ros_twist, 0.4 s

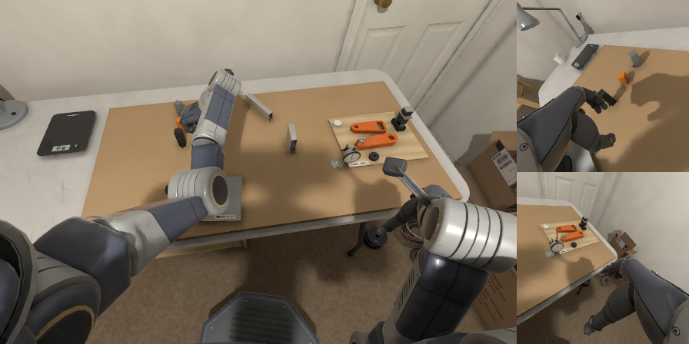R 340 -252 252, 13 13 -98, 70 -72 0, 96, tips 15 -12 123, 21 106 124, 4 106 125, -13 107 122, -28 104 102. L 640 273 107, 0 0 -100, -12 -99 0, 48, tips 15 -15 124, 24 -78 126, 6 -78 126, -10 -40 66, -21 -39 59. Base. Head 7 57. Camera 103 9 715, 54 7 -84, 13 -99 0

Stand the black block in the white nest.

right_twist: {linear: {x: 0.000, y: -0.001, z: 0.000}, angular: {x: 0.00, y: 0.00, z: 0.00}}
right_gripper: {position: 0.096}
right_thumb: {thumb_x: 0.000, thumb_y: 0.000, thumb_z: 0.000}
right_index: {index_x: 0.000, index_y: 0.000, index_z: 0.000}
right_middle: {middle_x: 0.000, middle_y: 0.000, middle_z: 0.000}
right_ring: {ring_x: 0.000, ring_y: 0.000, ring_z: 0.000}
right_little: {little_x: 0.000, little_y: 0.000, little_z: 0.000}
left_twist: {linear: {x: -0.009, y: 0.064, z: 0.006}, angular: {x: 0.03, y: -0.27, z: 0.14}}
left_gripper: {position: 0.048}
left_thumb: {thumb_x: 0.000, thumb_y: 0.000, thumb_z: 0.000}
left_index: {index_x: 0.000, index_y: 0.000, index_z: 0.000}
left_middle: {middle_x: 0.000, middle_y: 0.000, middle_z: 0.000}
left_ring: {ring_x: 0.000, ring_y: 0.000, ring_z: 0.000}
left_little: {little_x: 0.000, little_y: 0.000, little_z: 0.000}
cmd_vel: {linear: {x: 0.000, y: 0.000}, angular: {z: 0.000}}
head: {pan: 0.00, tilt: 0.00}
